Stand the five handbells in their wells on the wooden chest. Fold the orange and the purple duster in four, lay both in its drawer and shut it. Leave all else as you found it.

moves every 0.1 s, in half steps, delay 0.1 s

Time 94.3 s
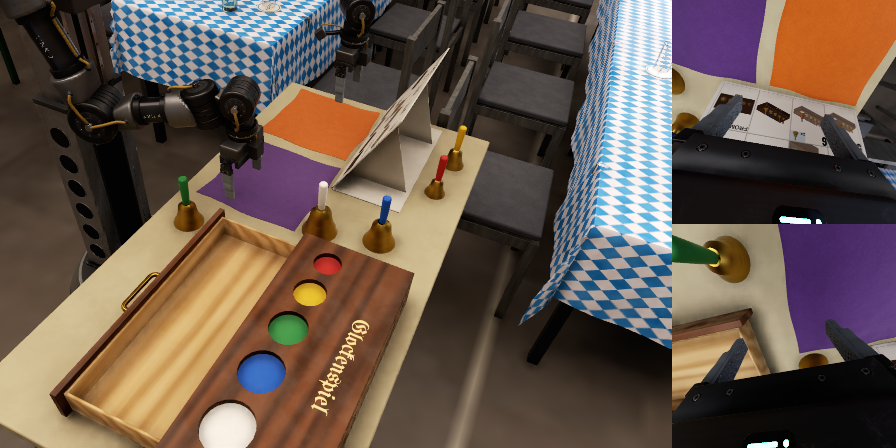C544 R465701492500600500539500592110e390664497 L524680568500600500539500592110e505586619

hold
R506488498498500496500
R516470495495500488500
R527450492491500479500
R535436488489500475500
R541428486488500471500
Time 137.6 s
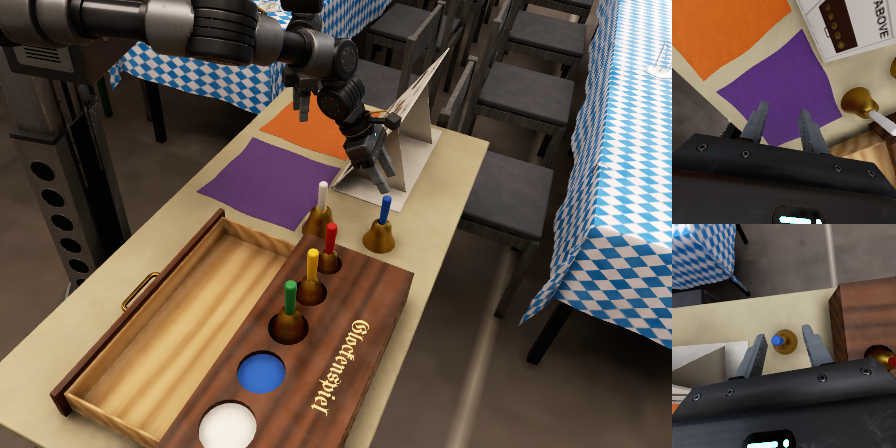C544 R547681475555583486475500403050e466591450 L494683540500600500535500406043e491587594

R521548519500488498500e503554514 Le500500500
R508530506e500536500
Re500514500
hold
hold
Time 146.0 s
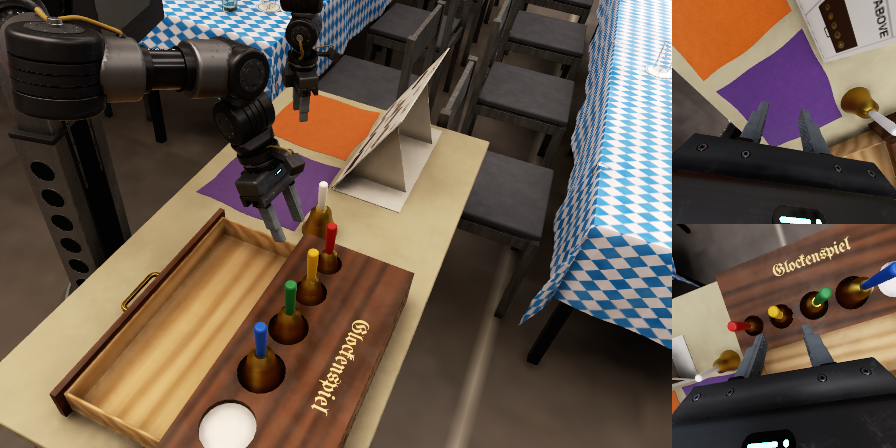C544 R496665423535592480451500413050e428581396 L494683540500600500534500406043e491587594

R517520609505510510500
R519522611506510508500e577492589
R521524610506508508500e570488594
R523524608506508508500e564498596
R523528608506508508500e558514594
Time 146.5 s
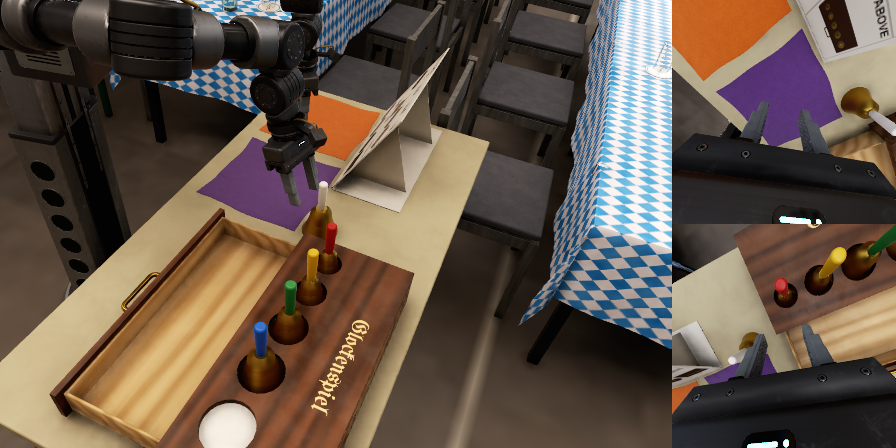C544 R502671452525595482443500418050e450580418 L494683540500600500534500406043e491587594

R526532604506508508500
R530538602507508508500
R530544596507510508500
R525546584506508506500
R519546557504504504500
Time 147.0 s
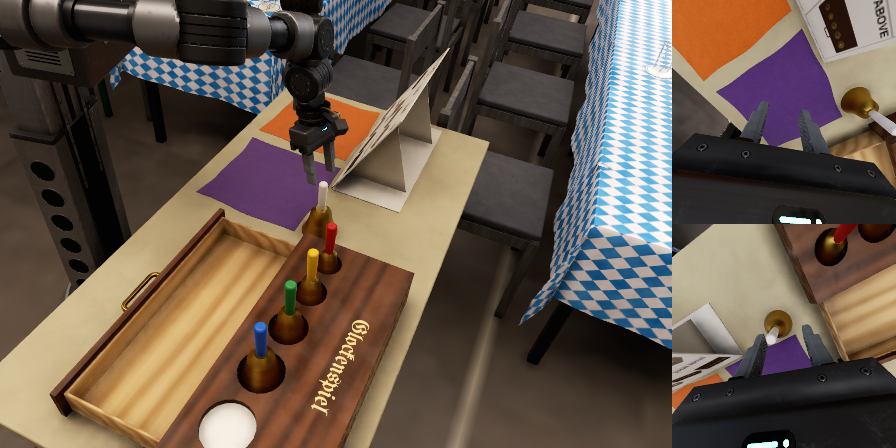C544 R510682479516598486437500423050e464588443 L494683540500600500534500406043e490587594

R510536529
R503518510
hold
hold
hold
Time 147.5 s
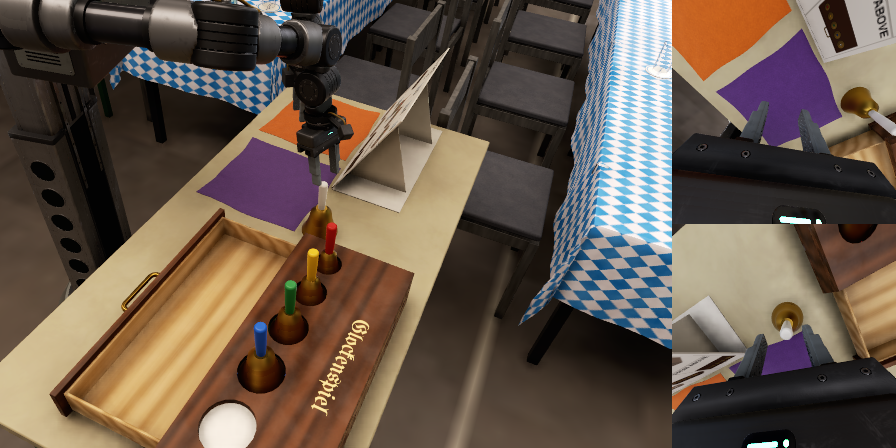C544 R512688485515598487436500423050e467594452 L494683540500600500534500406043e490587594

R500518500
R500540500
R500556498
R500558498500502500460
R498554500500502500460
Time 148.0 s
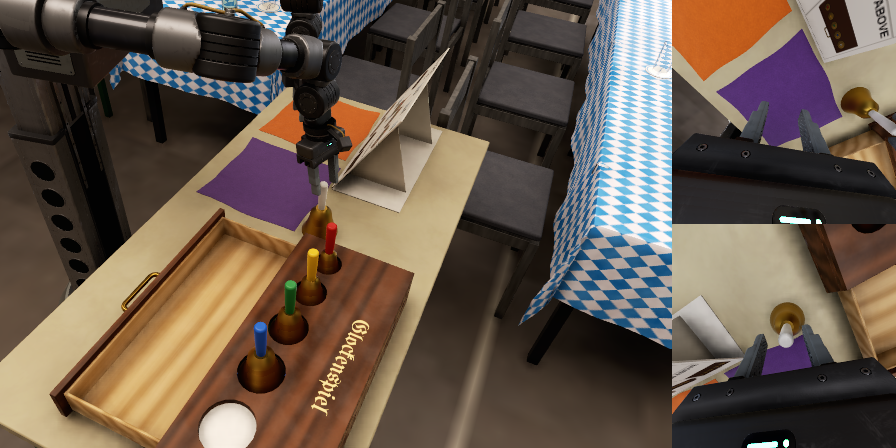C544 R512696485515598487436500423050e467599453 L494683540500600500535500406043e490587595

R498542502500500500460
R500524502500498498460
R500502500500500498468
R498474498e502478496
R498446498e499456490
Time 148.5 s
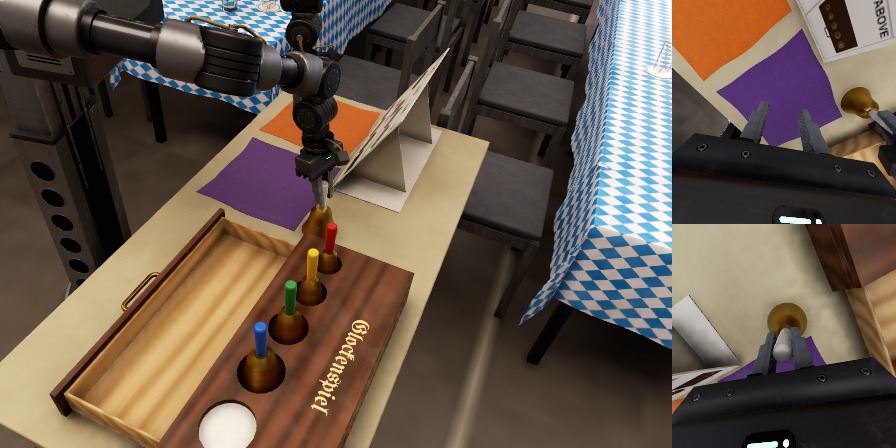C544 R512703485515598487435500424020e467606454 L494683540500600500534500406043e491587595

R496416496e497436484
R492396496
R491386491
R483390487e481408477
R477392479e474402472
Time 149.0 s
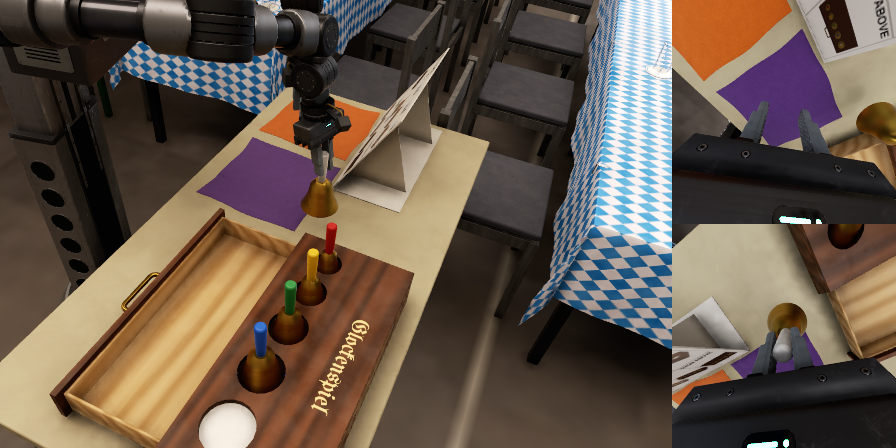C544 R510679483515598487435500424020e466590449 L494684540500600500534500406043e491587594

R470394470e466398470
R461402458e459408457
R453412447e453422445
R450424437e444424440
R446434427e438432436
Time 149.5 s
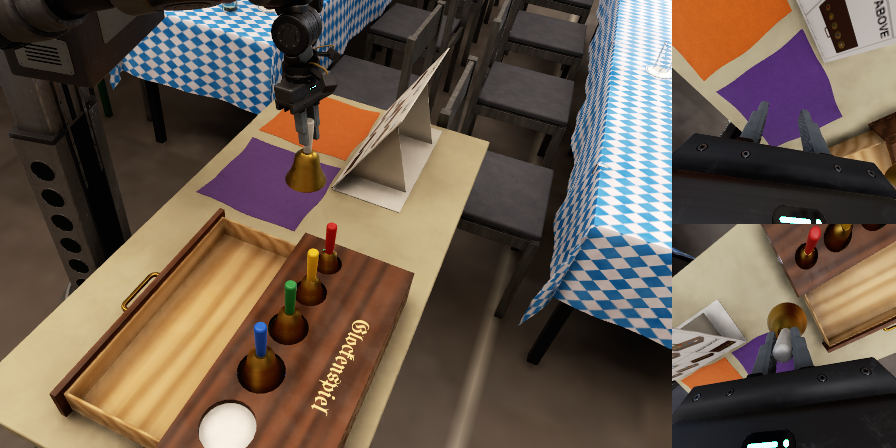C544 R499652471516598487435500424020e453561436 L494683540500600500534500406043e491587595

R445446418e434452426
R447454415e433468422
R449462409e431480420
R452466405e427488419
R456474401e426496425
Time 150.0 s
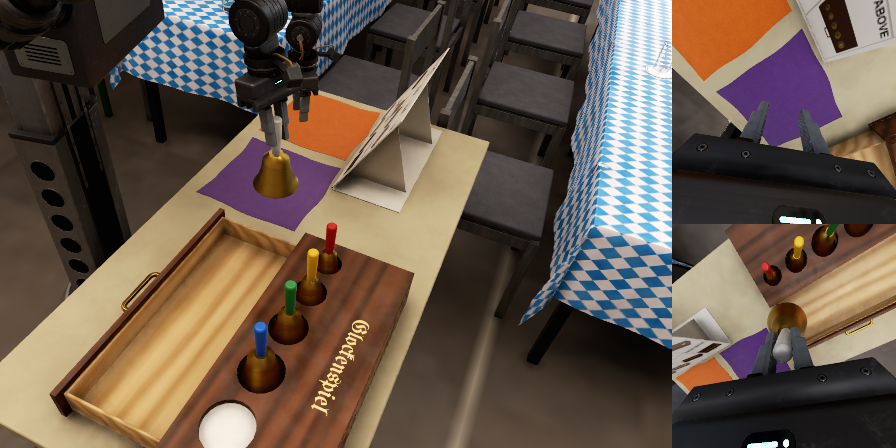C544 R486642451515598487435500424020e438554420 L494683540500600500534500406043e491587595

R460478399e426502429
R466482400e428508433
R470484398e430514440
R474488394e433518446
R478490394e437522452
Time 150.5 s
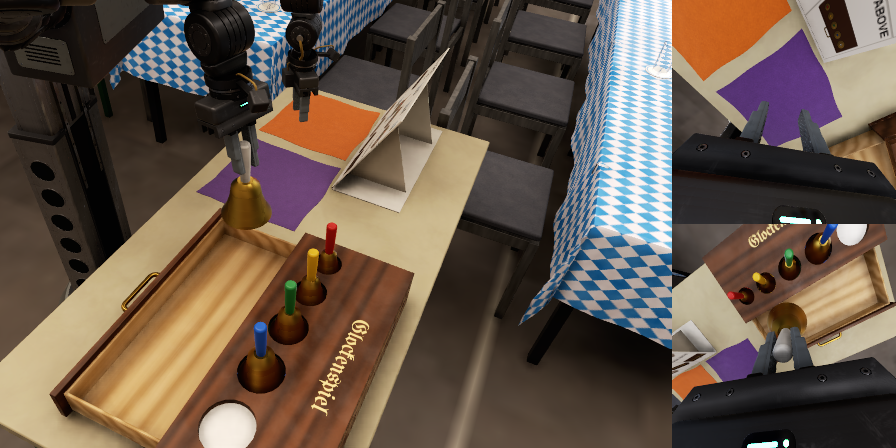C544 R476637423515598488435500424020e418555401 L494684540500600500535500406043e491587595

R482494393e444524459
R487496391e452524465
R491500391e462522474
R496504394e473520480
R500508394e483520485
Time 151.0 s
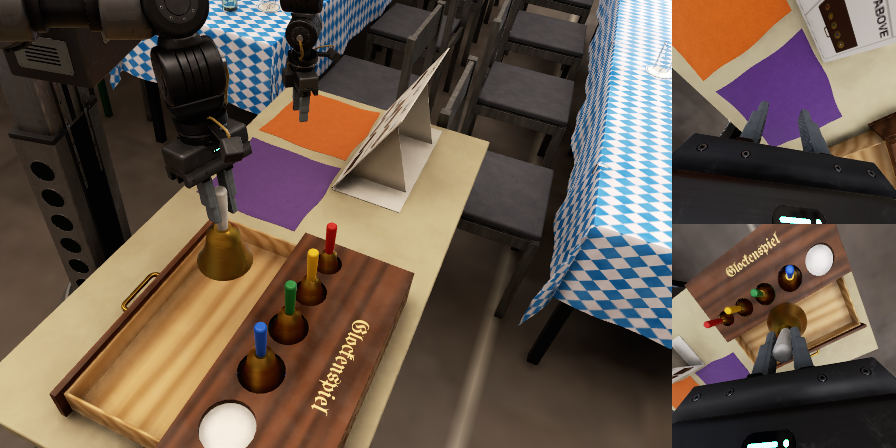C544 R472637394515598488435500424020e404561390 L494684540500600500535500406043e491587595

R505512392e495524488
R509520392
R514526397
R518538403
R521550411e542538503
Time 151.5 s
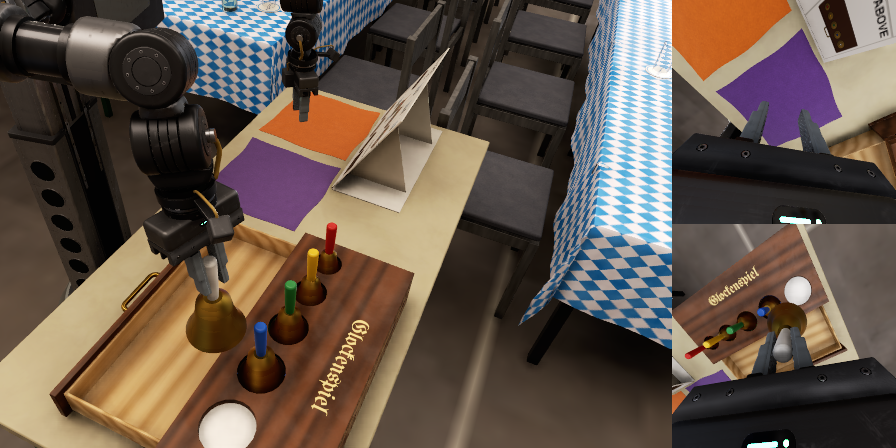C544 R473643365515598488435501424020e403568387 L494683540500600500534500406043e490587595

R521566425e544558499
R520584443e540568498
R514598463e532572498
R509598481e524570497
R504582492e516552499
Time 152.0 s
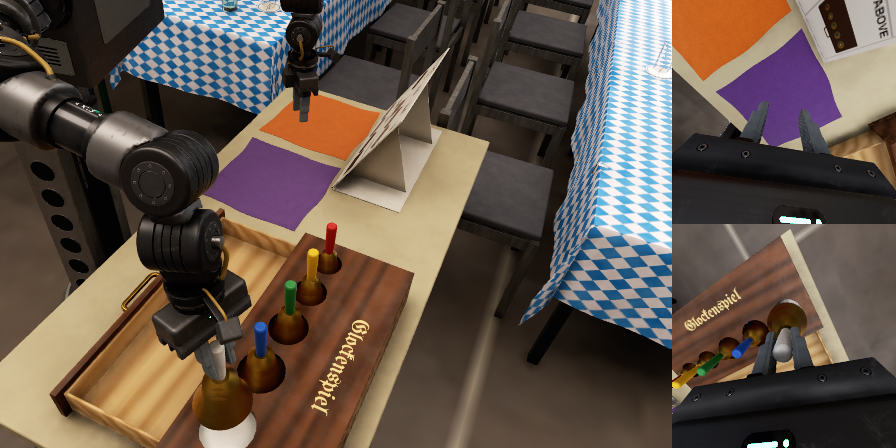C544 R477665349515598488435500424020e413583387 L495684540500600500534500406043e490587595

R504562500
R504530504
R502508504
hold
hold
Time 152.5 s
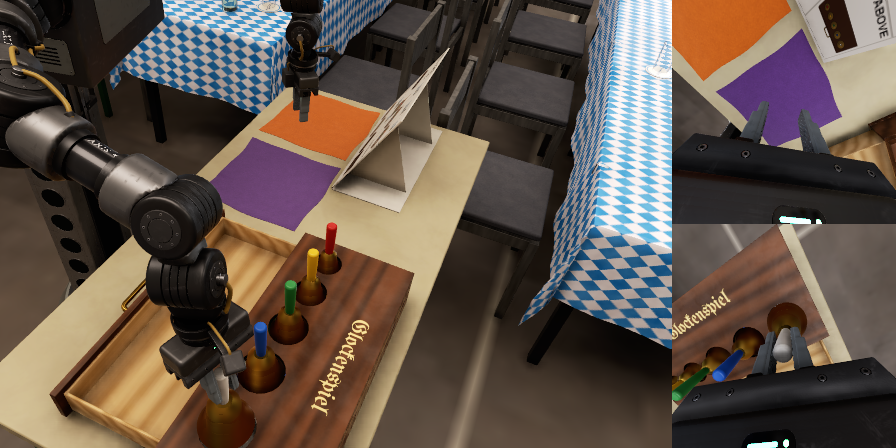C544 R478676348515598487435500424020e416591387 L494683540500600500534500406043e491587595

R502506506
R502514508
R502518506
R500518502
R500518502
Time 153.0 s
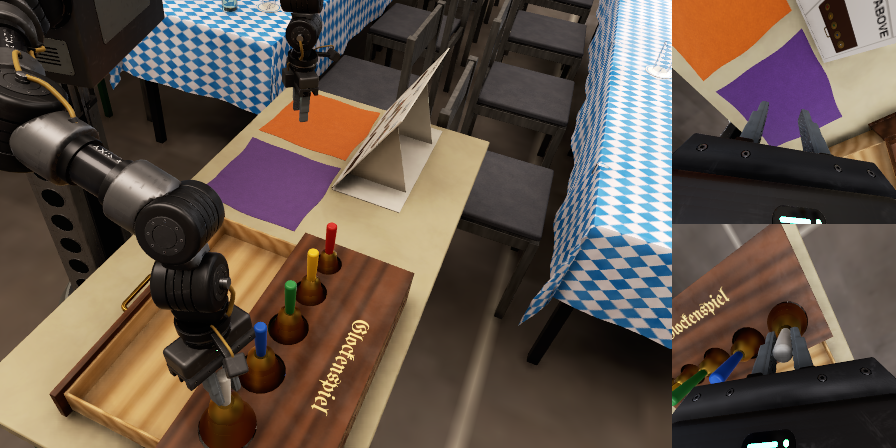C544 R478680349515598487435500424020e416593387 L494683540500600500534500406043e490587594

R498516502
R500508502
hold
R500498502
hold
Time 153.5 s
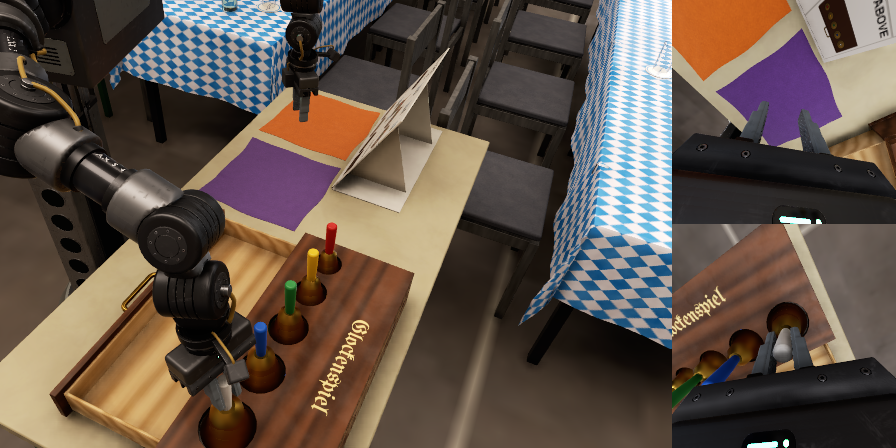C544 R478683349515598487435500424020e417595387 L494683540500600500534500406043e491587594

R498500502500500500522
hold
hold
hold
R500496500
R500474500
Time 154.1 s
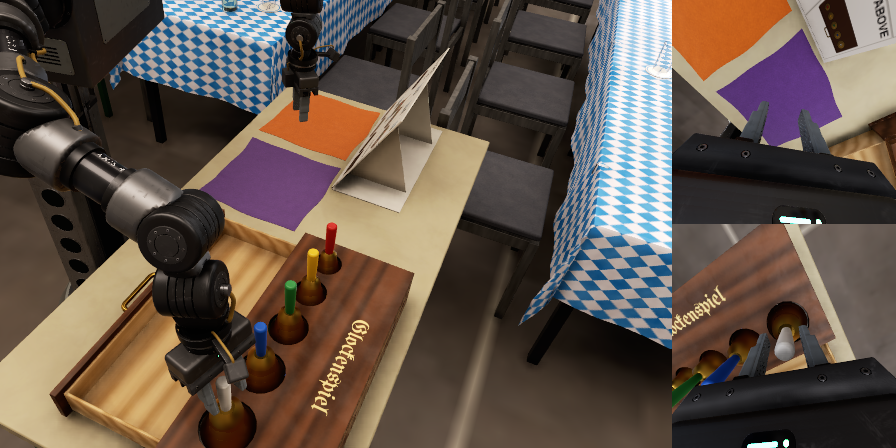C544 R478683349515598487435500424042e416595387 L494683540500600500534500406043e491587595

R500446506 L500502502500500500520
R497420520500506500500 L498506504500496500500
R492410538502512502500 L496510504500492500500
R488424565504520502500 L494516506500488500500
R487450589504526504520 L494520506500484500500
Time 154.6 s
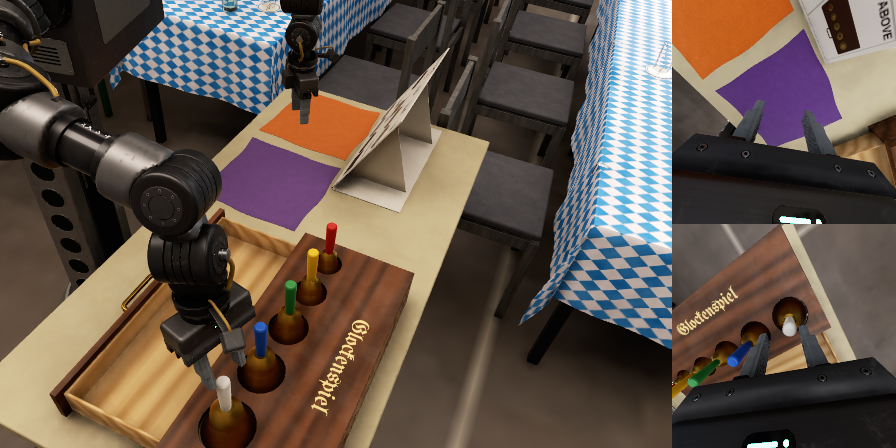C544 R477668353514598487432500427042e413587386 L494685540500600500537500407061e491588595

R484476603504528504500e484478497 L496522506500484500500
R483496607504528504500e494478502 L496522506500484500500
R483510609504526504500e502486504 L496522506500484500500
R485518609504524502500e511484509 L496520506500486500500
R485526611504524502500e523488513 L496520506500486500500
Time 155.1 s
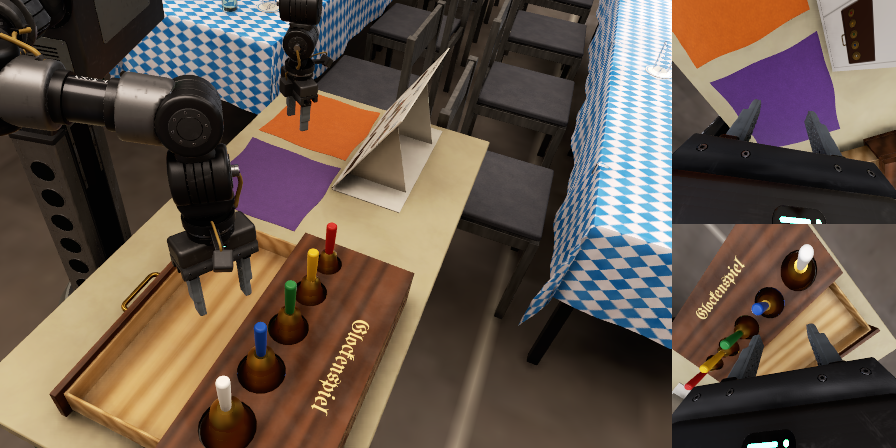C544 R474662379509599487416500445062e409581386 L493690541500600500550500414063e491593596

R485528611506524502500e533498516 L496518506500486500500
R485532611506524502500e539504518 L496518506500486500500
R487532609506522502500 L496518504500488498500
R489536610506522502500 L494518504500488500500
R489536610504522502500 L496518504500486500500
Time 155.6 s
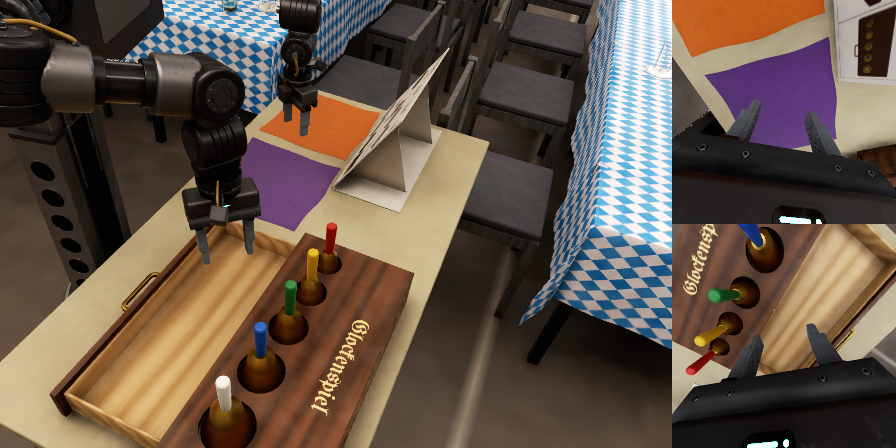C544 R471669408505599488407500464062e417580390 L492696543500600500561500421063e491598596

R490536606504522502500 L498518506500486500500
R491538608504522502500 L496518506500488500500
R492538606506522500500e565514550 L496518506500488500500
R492540606506522500500e565518554 L496518504500486500500
R494540602504522500500 L494518506500486500500
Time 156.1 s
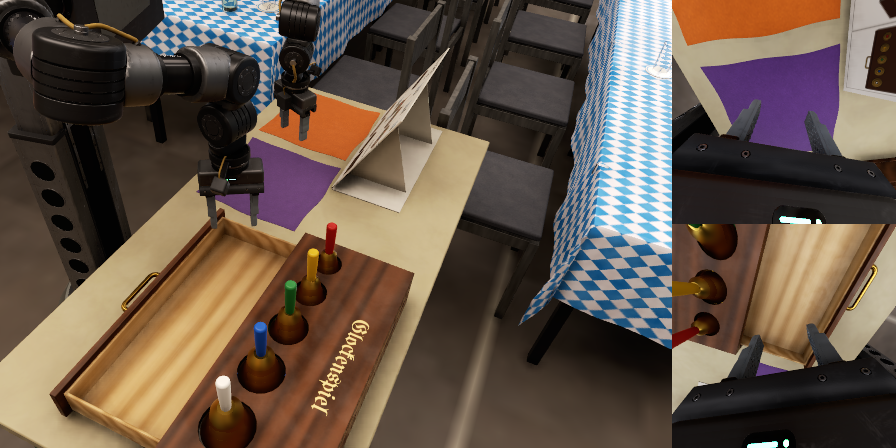C544 R469680439501600491401500486062e438585403 L490701544500600500571500430063e491603597

R494542604504522500500 L494518506500488500500
R496542604504522500500 L496518504500488500500
R496542604504524500500 L496518504500486500500
R498544604504524500500 L494520506500486500500
R500544600504522500500e549540581 L494520506500486500500
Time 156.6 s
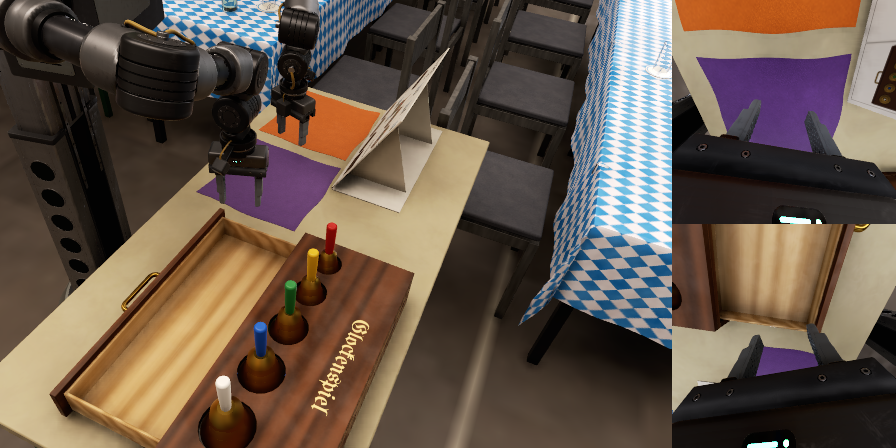C544 R468690464500600494400500505062e452594418 L489706545500600500579500438063e491607598

R500548602506524500500e545542583 L496520506500486498500
R500548598504524498500 L496522506500486498500
R502550598504524498500 L494522506500486500500
R504552596504524498500 L496522506500486500500
R504558592504524498500 L494526506500486500500
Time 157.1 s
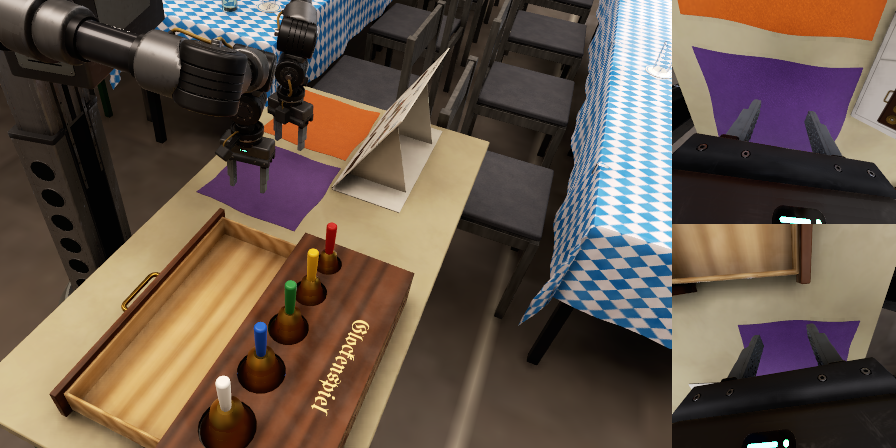C544 R468703491499600497404500527062e464606440 L488711547500600500586500449063e491612599

R505562586504524498500 L496530504500486500500
R504564560504516498500 L498536502500490500500e496520498
R502564532 L498544502
R501558510500502498500 L498548500
R498550502 L498546500
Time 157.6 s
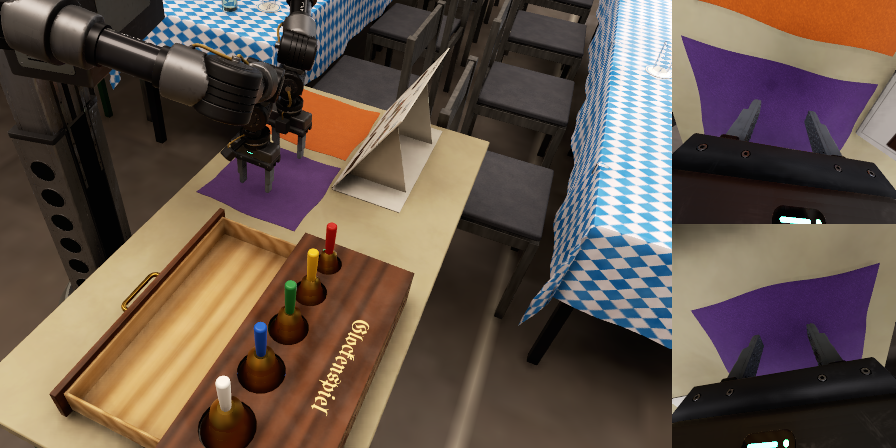C544 R470720510499600500409499542062e465622457 L487720548500600500591500458063e490618599

R500528500 L500528500
R500510500
hold
hold
hold
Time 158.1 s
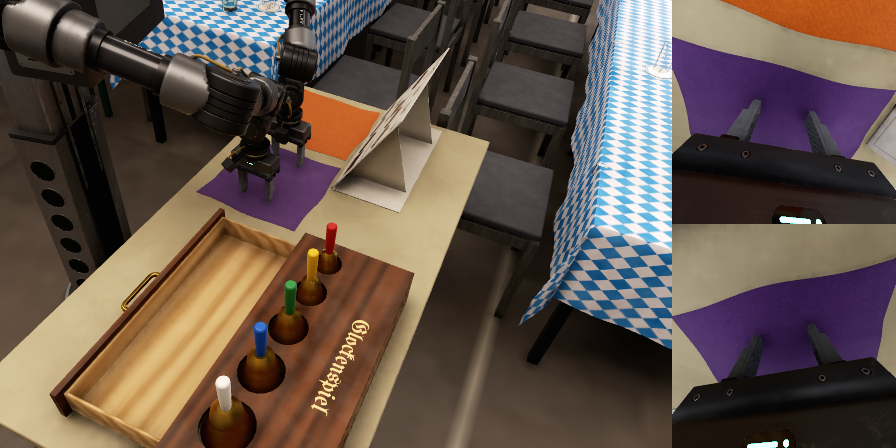C544 R470727511500600500410500543062e464627458 L487727548500600500591500458063e489623598

hold
hold
R500500498
hold
hold
hold
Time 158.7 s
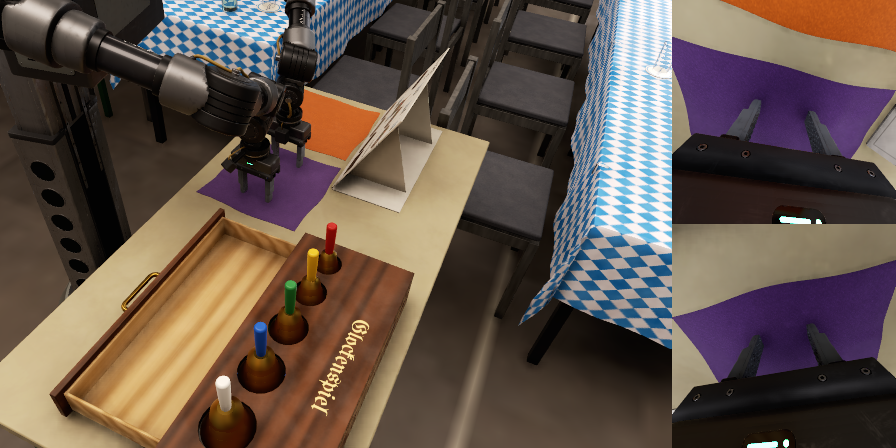C544 R470727510500600500410500543062e464627458 L487727548500600500591500457063e489623598

R500502500500496500500 L500504500500496500500
R500510500500492500500 L500510500500492500500
R498512500 L498512500500492500500
R498510500 L500508500
R500506500 L500506498500500500500
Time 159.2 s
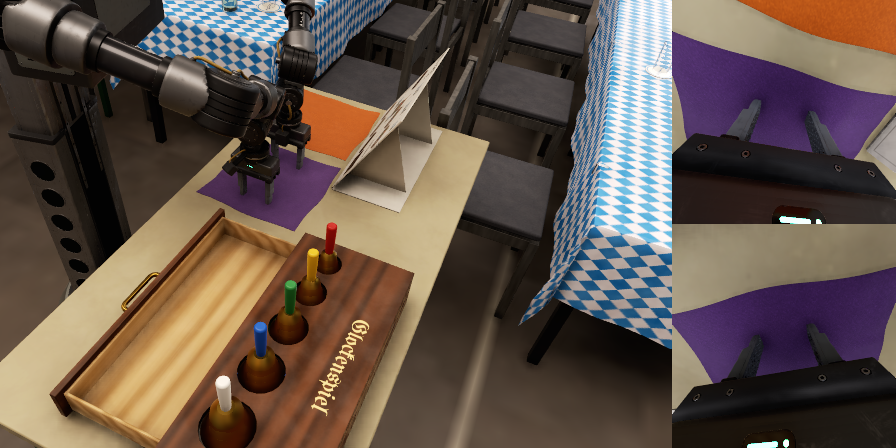C544 R470729510500600500408500540062e464628458 L487729548500600500592500462063e488625598

R500504500 L500506500500502500500
R500504500500502500490 L498506500500502500490
R502504500500502500490 L500506500500502500490
R502506500500502500490 L500506500500502500490
R500506500500502500490 L500506502500502500490
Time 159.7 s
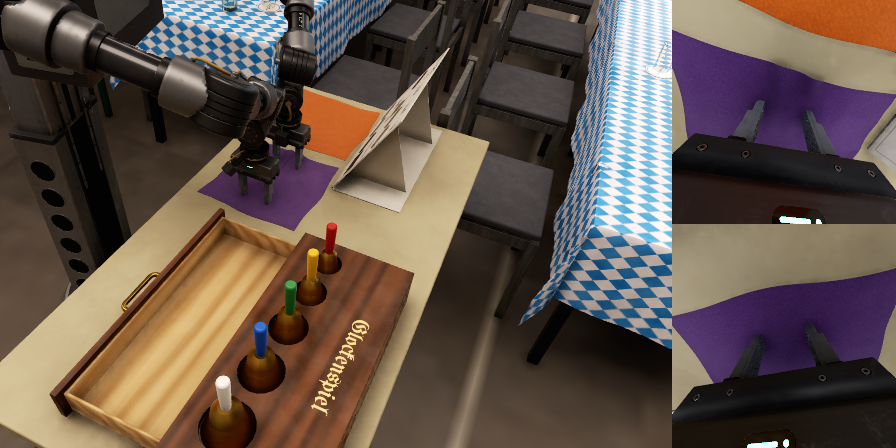C544 R470729510500600500408500540052e464628459 L487729548500600500592500460053e488625598

R500506500500502502490 L500506502500502500490
R500504500500502502490 L502506500500502500490
R502504498500502500490 L502504500500502500490
R500506500500502500490 L500504500500502500490
R500506498500502500490 L500506502500502500490
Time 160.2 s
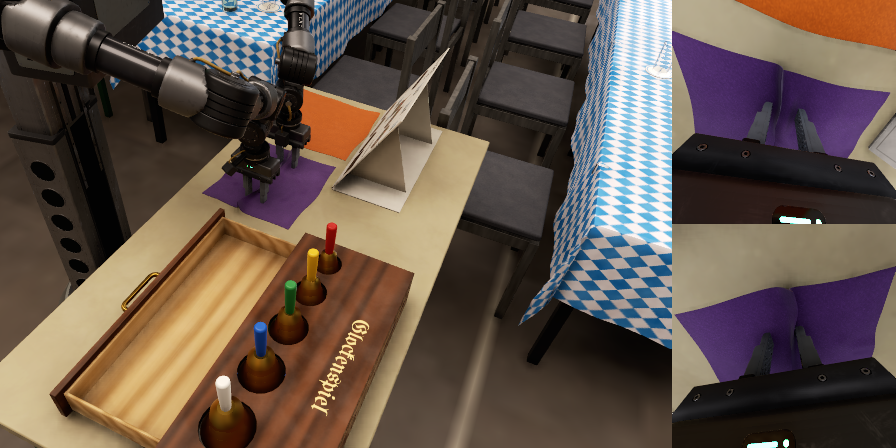C544 R470729510500600500409500542029e464628459 L487729548500600500591500459027e488625598

R500506500500502500490 L500506502500502500490
R500502498500502500490 L500502502500502500490
R500500498500500502490 L502500500500502500492
R500498498500500502494 L502498500500500500493
R500494500 L500494500
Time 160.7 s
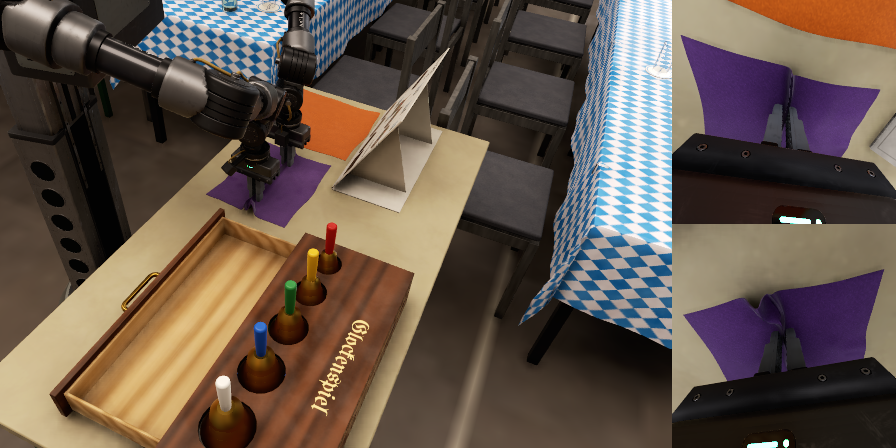C544 R470729510500600500410500543004e464629458 L487729548500600500591500458004e488625598

R500484500500500500495 L500484500500500500495
R502466500 L502466498
R506448498 L504448496
R510434499 L508434493
R510442499 L508442493
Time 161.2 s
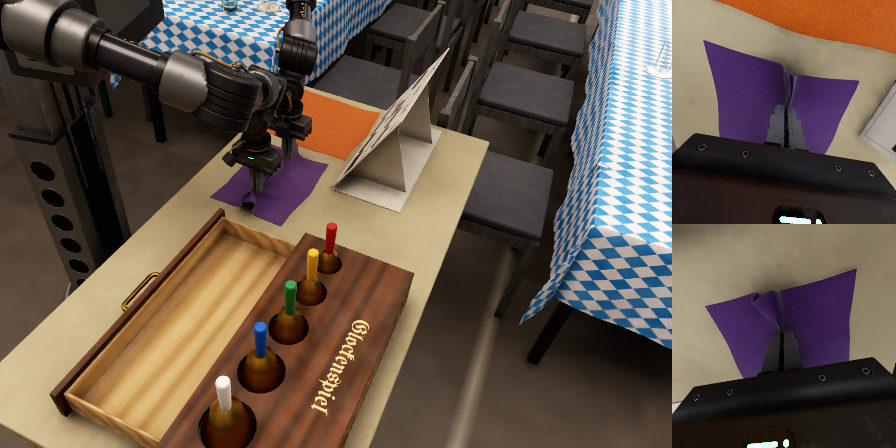C544 R471720510500600500410500543003e465624457 L488720547500600500591500458003e489620599

R504472498500500500500 L504472496
hold
R502500500
hold
hold
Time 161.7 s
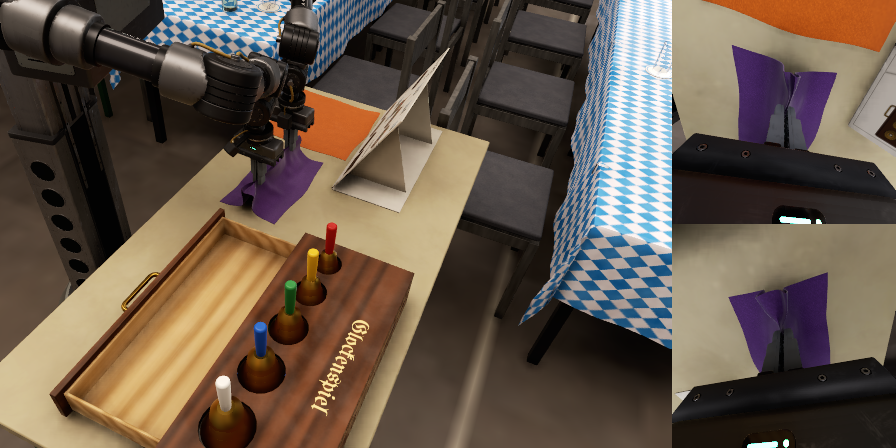C544 R472715510500600500410500543003e466619456 L489715546500600500591500458003e490615599

hold
R510478495 L510478495
R525456489 L525456489
R539438482 L541438482
R549430477 L551430477
R558428473e505422486 L558428473e504444470
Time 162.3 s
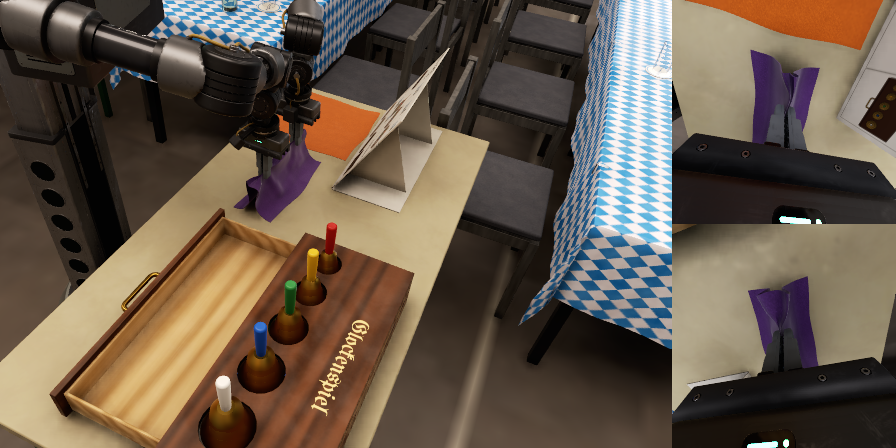C544 R477707508500600500410500543003e466613453 L493707544500600500591500458003e491609598

R558436473e504420494 L556436473
R537462482e502452496 L537464482
R510498495 L510498495
R477534511 L477534511
R455556521 L454554523
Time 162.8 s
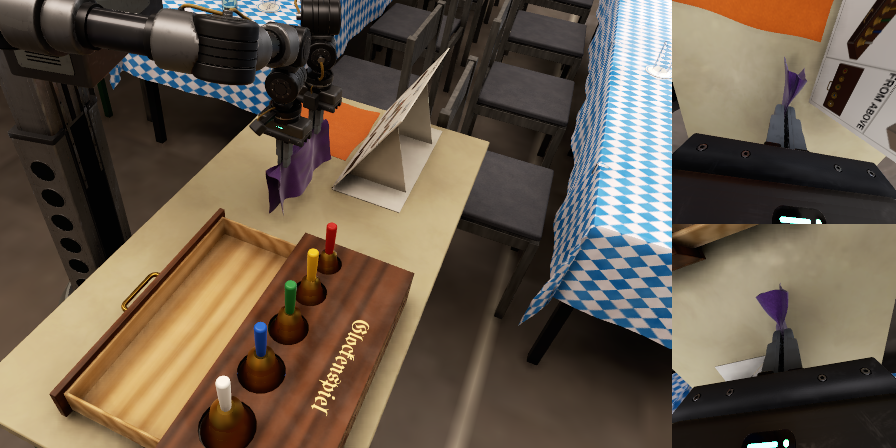C544 R487695502500600500410500543003e467601452 L504696539500600500591500458003e491602593

R440562528 L440562528
R434558530 L434558530
R432552530 L432552530
R430550530e498544528 L430550530
R430548532e498540532 L430548532
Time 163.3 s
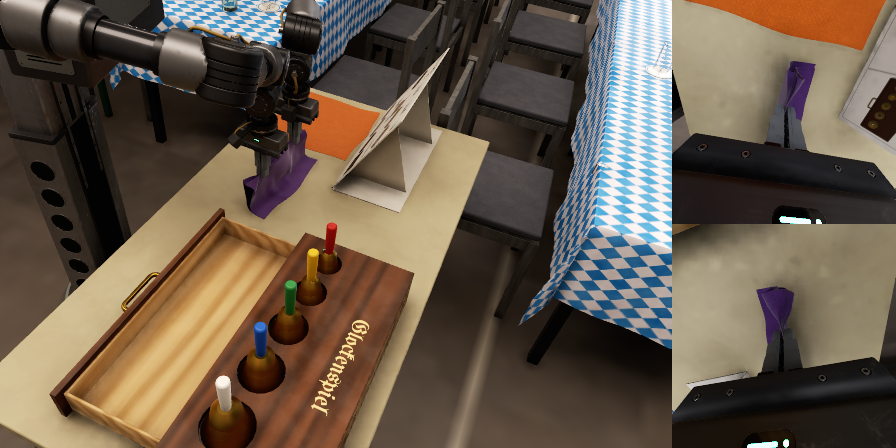C544 R472709509500600500410500543003e467612456 L489710546500600500591500458003e491612599

R432544532 L430544532
R440534528 L440534528e493530514
R453524521 L455524521e496520508
R475512511 L475512511
R492504502
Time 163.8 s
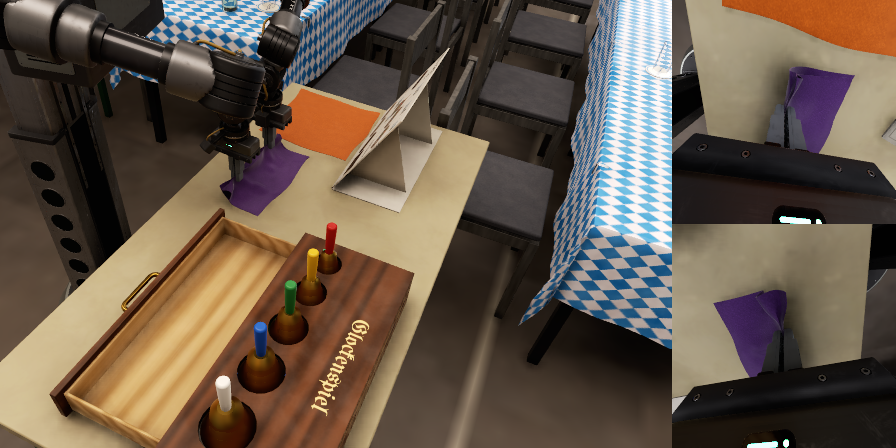C544 R456720517500600500410500543003e466623464 L473720554500600500591500458003e489621604

hold
hold
L500500500
R498500502500500500532 L498500500500500500532
R488500505 L488500505
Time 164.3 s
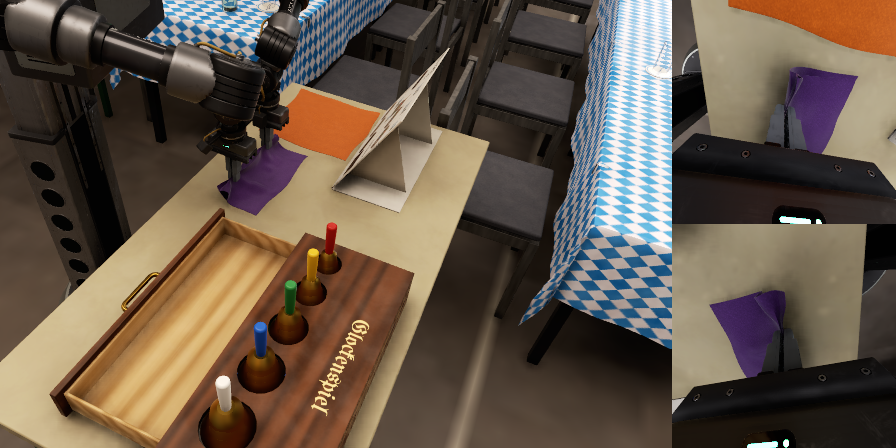C544 R455720517500600500410500543003e466623465 L472720554500600500591500458003e489621604

R477500511 L475500511
R471500512 L469500514
R469498514 L469498514
R471488512 L471488514
R475474511 L479476511500502500500
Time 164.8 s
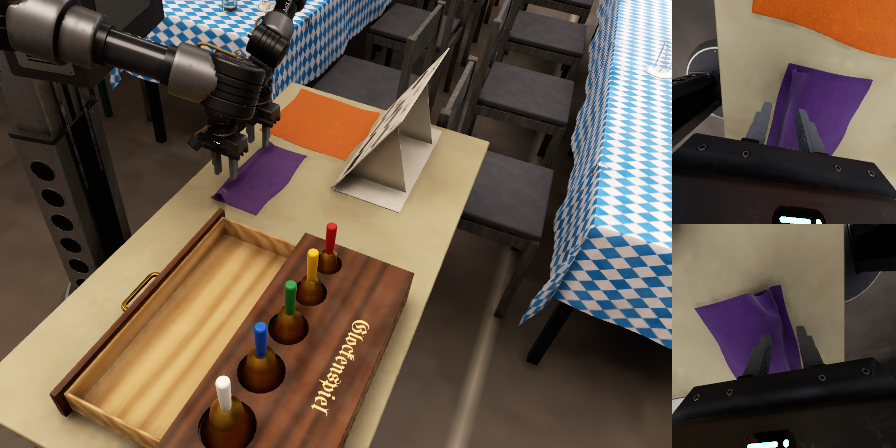C544 R449720520500600500410500543035e466625468 L465720557500600500591500458035e489623606

R488464507500508500500 L508466504500508500500
R502464506500516500527e507464512 L538468496500516502527
R514480503500524500500e505468510 L573484490500524502500
R522496503500530500500 L595502486500530500500
R526504502500532500500 L603512486500532500500e503486490
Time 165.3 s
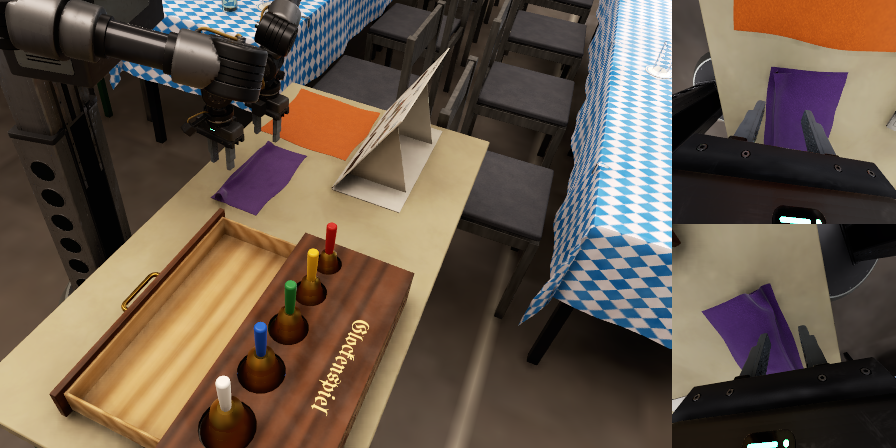C544 R448713522500600500416500555047e467619471 L475714557500600500584500445059e490616608

R526506500500532500500 L605512484500534500500e503486480
R524506501500534500500 L607512484500534498500e504490474
R522506501500532500500 L599512484500532498500e502494468
R518504501500526500500 L581510489500526500500e502496466
R514502503500518500500 L561506492498520500500
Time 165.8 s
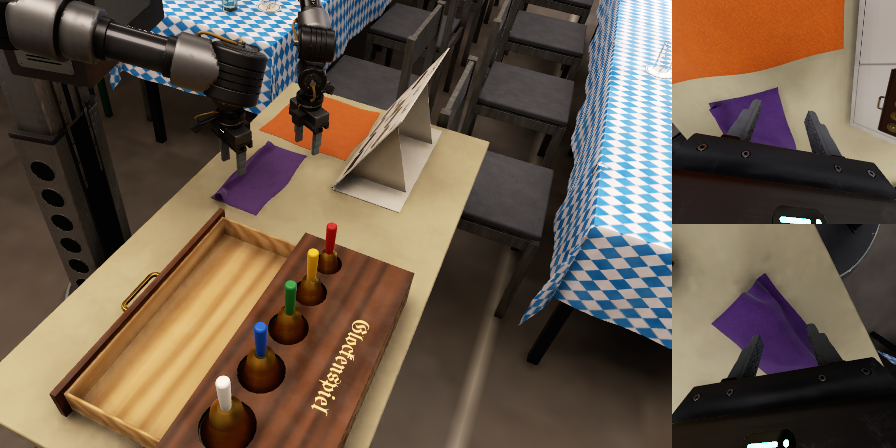C544 R455715523500600500438500578062e467620469 L504718552499600500562501422062e491613600

R506502500500510500500 L530504496
L510498499
L500500500500500498500
hold
R500500500
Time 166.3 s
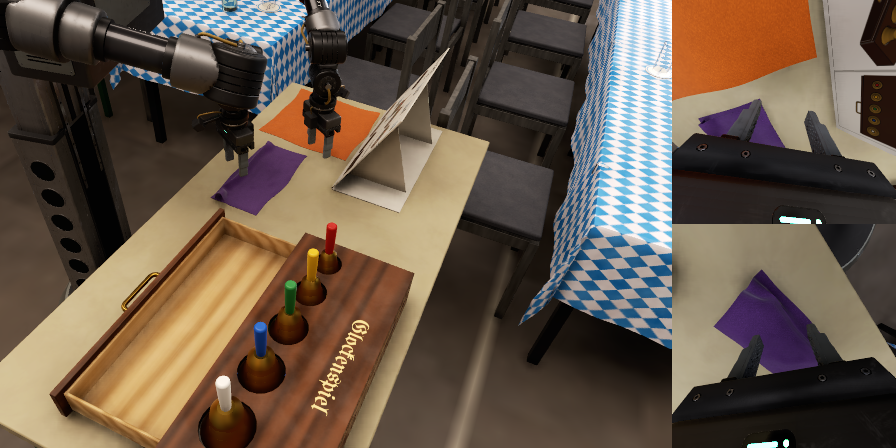C544 R456715523500600500441500581062e467620469 L508718552500600500559500419062e491613599

hold
B501500503
B505500514
B511500529
R504500504 L502502504 B516501543
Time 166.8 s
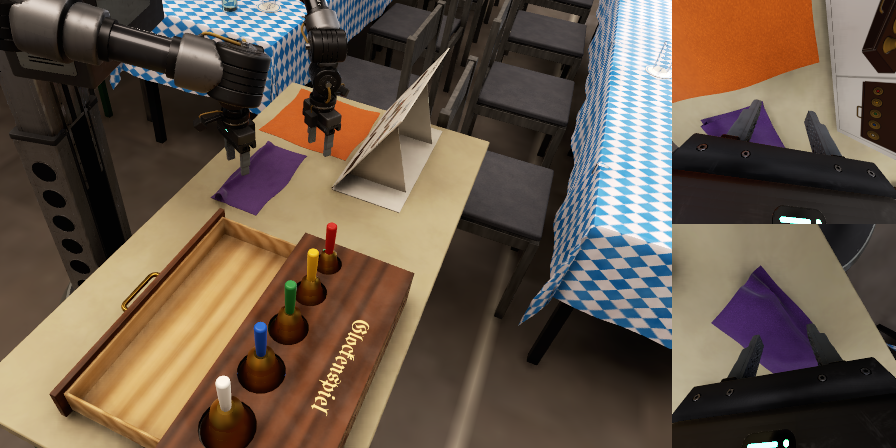C544 R457715524500600500439500579062e469620470 L508718555500600500561500421062e491613600

B521501555
L502502506 B524501563
B526502569
R498500500 B527502574
B527502571
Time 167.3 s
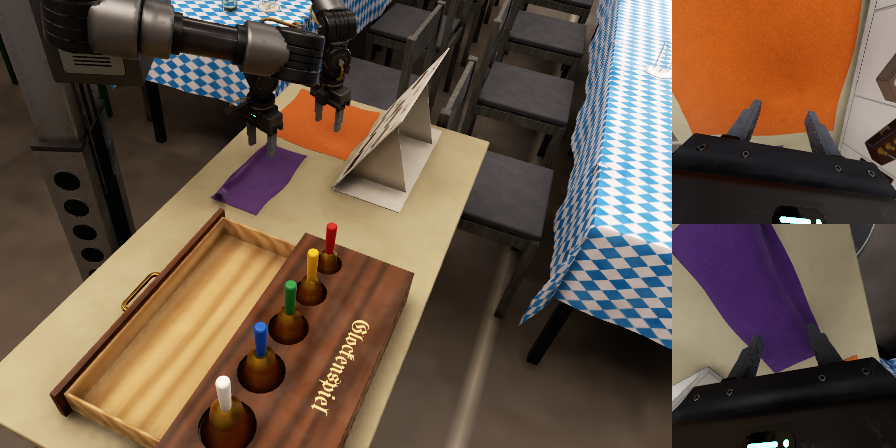C544 R471715545500600500423500563062e492620493 L513718587500600500578500437062e486613625

B526502566
B523501560
B519501550
B514501538
B508501524
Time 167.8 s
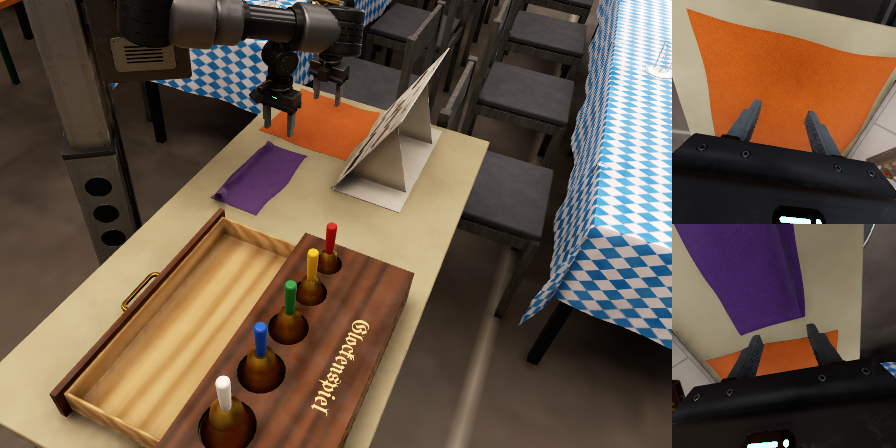C544 R480715569500600500410500543062e514620526 L511718619500600499590500457062e474613652

R498498496 L500498496 B503500509
L500498494
hold
hold
hold
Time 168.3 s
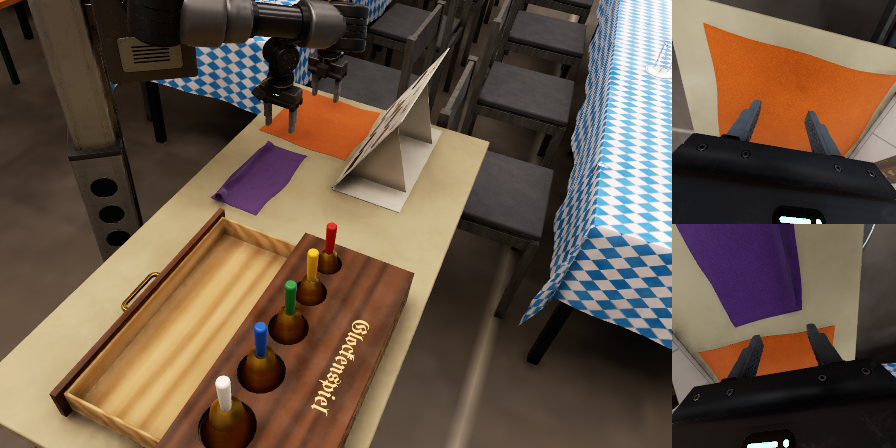C544 R480715570500600500409500542062e515620528 L511718620500600500591500458062e473613653

R502500504
R515500511 L506496500
R535500522 L512494501
R556500535 L520492501
R569502546 L526492504
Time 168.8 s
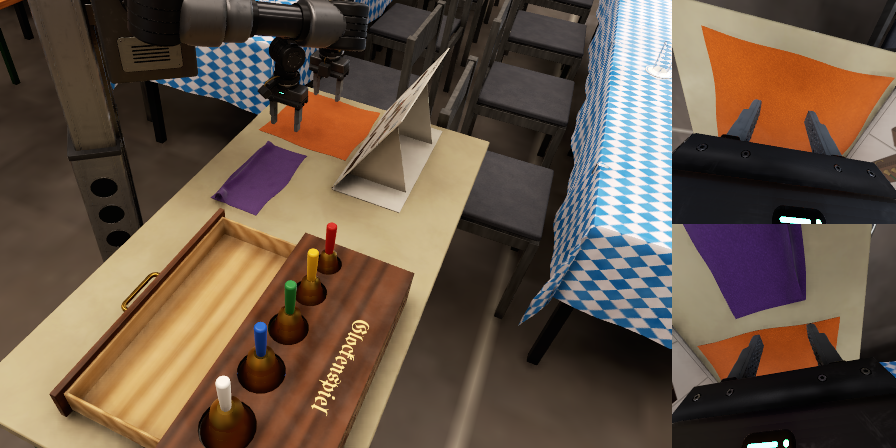C544 R485715573500600500409500542062e516620528 L512717620500600500591500458062e473613653

R573506551 L528496506
R567514548 L524504505
R542532531e487510517 L514524501
R517546511 L506542498
R504548500 L502548500
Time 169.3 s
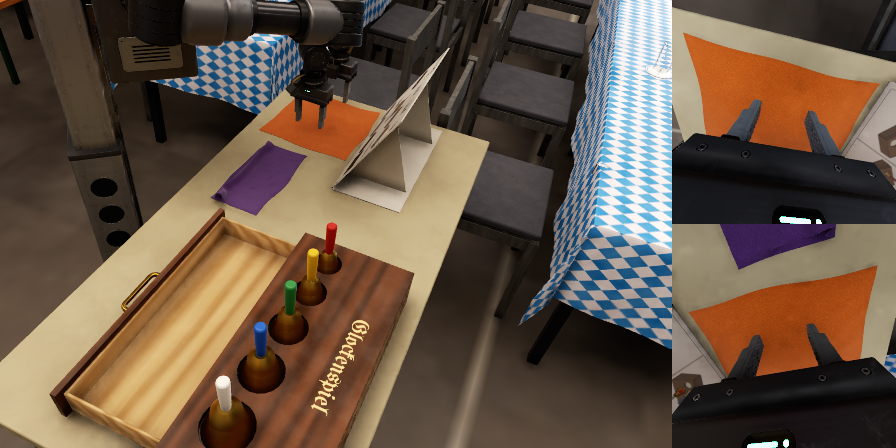C544 R501720584500600500409500542062e513620532 L518720621500600500591500458062e475614648

R498540500 L500540500
R498524500 L500522500
hold
L500500500
hold
